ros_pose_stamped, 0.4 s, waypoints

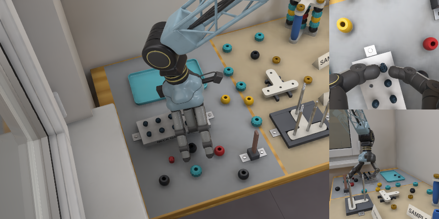R 617 308 807, -8 -25 -96, -98 22 2, 14, tips 0 -20 158, 30 124 157, 0 18 160, -30 124 158. Base. Camera -47 462 1715, 62 -6 -78, -19 -98 -8
pose: {position: {x: 0.6166, y: 0.3082, z: 0.8067}, orientation: {x: 0.620, y: -0.773, z: 0.075, w: 0.110}}
gripper: {position: 0.0141}
thumb: {thumb_x: 0.0000, thumb_y: -0.0196, thumb_z: 0.1576}
index: {index_x: 0.0303, index_y: 0.1239, index_z: 0.1574}
middle: {middle_x: 0.0000, middle_y: 0.0178, middle_z: 0.1598}
ring: {ring_x: -0.0303, ring_y: 0.1235, ring_z: 0.1579}
base: {forward: 0.0000, left: 0.0000, turn_left: 0.000}

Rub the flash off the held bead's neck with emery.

pose: {position: {x: 0.6175, y: 0.3088, z: 0.8061}, orientation: {x: 0.710, y: -0.655, z: 0.110, w: 0.234}}
thumb: {thumb_x: 0.0000, thumb_y: -0.0198, thumb_z: 0.1576}
index: {index_x: 0.0303, index_y: 0.1240, index_z: 0.1575}
middle: {middle_x: 0.0000, middle_y: 0.0179, middle_z: 0.1597}
ring: {ring_x: -0.0303, ring_y: 0.1242, ring_z: 0.1580}
base: {forward: -0.0001, left: 0.0000, turn_left: 0.000}
